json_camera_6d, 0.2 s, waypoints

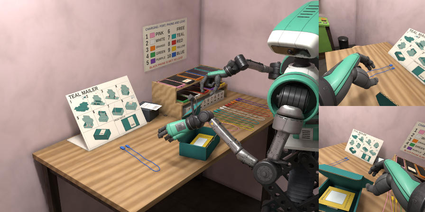R 242 -72 1914, -35 93 12, -83 -37 41, 31, tips 15 24 124, 24 69 126, 6 70 125, -10 40 66, -21 39 59. L 29 122 1712, -38 36 85, 86 -21 47, 31, tips 15 -24 125, 24 -70 125, 6 -70 125, -10 -40 66, -21 -39 60. Base. Camera 921, -2 -93 -38
{"right": {"position": [0.242, -0.072, 1.914], "rotation": [-0.427, -0.046, -0.903, -0.834, -0.367, 0.413], "gripper": 0.031, "thumb": [0.015, 0.024, 0.124], "index": [0.024, 0.069, 0.126], "middle": [0.006, 0.070, 0.125], "ring": [-0.010, 0.040, 0.066], "little": [-0.021, 0.039, 0.059]}, "left": {"position": [0.029, 0.122, 1.712], "rotation": [-0.347, -0.909, 0.232, 0.859, -0.208, 0.467], "gripper": 0.031, "thumb": [0.015, -0.024, 0.125], "index": [0.024, -0.070, 0.125], "middle": [0.006, -0.070, 0.125], "ring": [-0.010, -0.040, 0.066], "little": [-0.021, -0.039, 0.060]}, "base": [0.000, 0.000, 0.000]}

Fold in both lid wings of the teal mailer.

{"right": {"position": [0.244, -0.073, 1.939], "rotation": [-0.523, -0.178, -0.834, -0.745, -0.379, 0.548], "gripper": 0.030, "thumb": [0.015, 0.024, 0.124], "index": [0.024, 0.069, 0.126], "middle": [0.006, 0.070, 0.125], "ring": [-0.010, 0.040, 0.066], "little": [-0.021, 0.039, 0.059]}, "left": {"position": [0.029, 0.122, 1.712], "rotation": [-0.346, -0.909, 0.234, 0.859, -0.207, 0.467], "gripper": 0.031, "thumb": [0.015, -0.024, 0.125], "index": [0.024, -0.069, 0.125], "middle": [0.006, -0.070, 0.125], "ring": [-0.010, -0.040, 0.067], "little": [-0.021, -0.039, 0.060]}, "base": [0.000, 0.000, 0.000]}
